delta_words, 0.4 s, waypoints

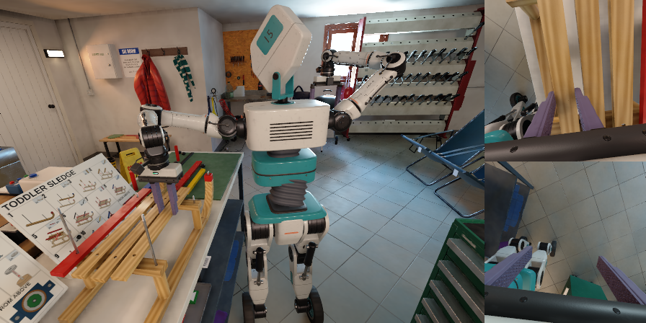R 440 236 1231, 0 100 0, 100 0 9, 128. L -269 437 616, 0 100 1, -99 0 15, 37. Base. Camera 602, -2 40 92, 100 4 0

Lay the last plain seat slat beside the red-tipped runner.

R right 0 L down 4 tipaway 0 close 10 B500500500
